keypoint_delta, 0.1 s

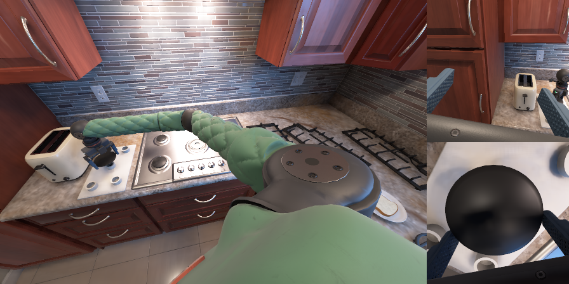R -586 620 503, 0 100 0, 47 0 88, 110. L -752 124 -154, -39 7 92, 90 26 36, 110. Base. Head -47 44. Camera 702, 1 69 72, 100 -1 0

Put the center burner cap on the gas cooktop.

R500497500503499509494499492 L500500500499500500499500500 B500500500
